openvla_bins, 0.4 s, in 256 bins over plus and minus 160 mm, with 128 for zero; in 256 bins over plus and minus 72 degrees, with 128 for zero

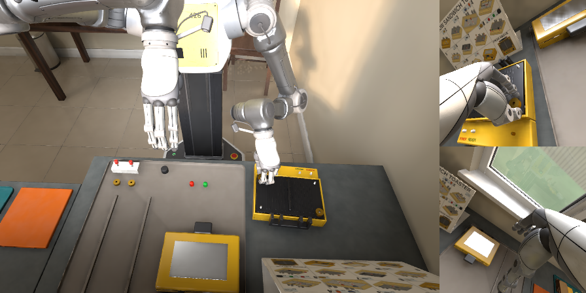R -96 -51 553, 0 64 77, -4 77 -64, 104, tips 9 -10 133, 25 112 135, 7 113 135, -11 113 131. L 145 102 912, 1 64 77, -30 -73 61, 18, tips 16 -33 134, 25 -67 135, 7 -68 136, -11 -43 69. Base. Camera 836, 0 -64 -77

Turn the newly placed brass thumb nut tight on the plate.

129 128 128 128 128 128 255 128 128 128 128 128 128 128 128 128 128 128 128 128 128 128 128 184 196 8 128 128 128 128 128 128 128 128 128 128 127 126 128 128 128
